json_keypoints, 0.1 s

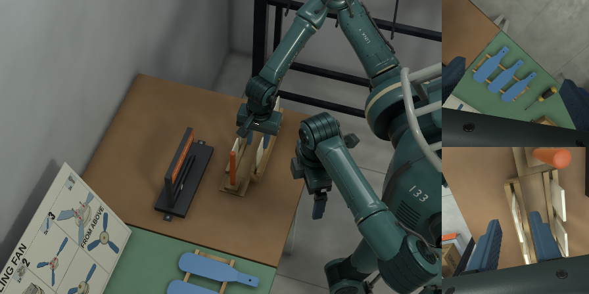R 377 -336 987, 1 0 -100, 86 -50 1, 34. L 353 13 1251, 0 0 -100, 0 100 0, 110. Base. Camera 698 840 2571, -11 -59 -80, -98 20 -1
{"right": {"points": [376.7, -335.1, 1107.3, 354.1, -322.1, 987.1, 400.5, -349.1, 987.5]}, "left": {"points": [352.5, 13.6, 1371.0, 352.5, 78.5, 1250.9, 352.5, -51.5, 1251.0]}, "base": [0.0, 0.0, 0.000]}

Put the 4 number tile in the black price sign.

{"right": {"points": [375.6, -336.7, 1077.3, 357.6, -327.3, 957.4, 391.9, -347.3, 957.2]}, "left": {"points": [352.3, 13.5, 1371.0, 352.3, 78.4, 1251.0, 352.4, -51.6, 1251.1]}}
